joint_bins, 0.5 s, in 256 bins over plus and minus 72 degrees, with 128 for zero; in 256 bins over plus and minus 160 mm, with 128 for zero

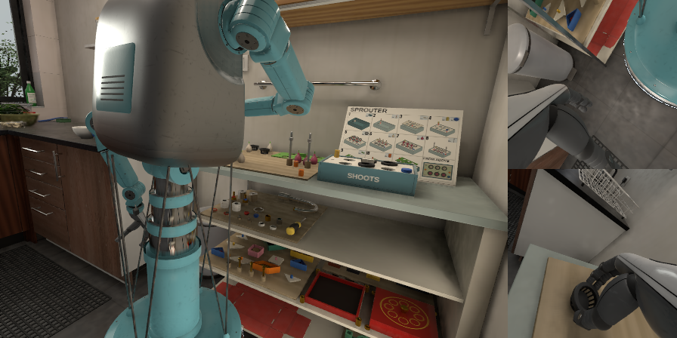R joints 69 1 -97 89 42 -51 33, 373 164 800, 0 0 -100, 39 92 0, 47, tips 15 16 124, 24 78 126, 6 79 125. L joints -17 27 -38 59 -10 -26 49, 28 340 444, -54 17 -83, -84 -1 54, 96, tips 15 12 123, 21 -106 124, 4 -106 125. Torso joints 292. Base. Camera -438 -659 1007, 76 61 -23, 63 -78 4

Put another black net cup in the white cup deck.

133 129 130 133 132 124 130 86 128 128 128 128 127 128 128 127 128 128 128 128 127 128 128 128 255 128 128 128 128 128 128 128 128 128 129 128 128 128
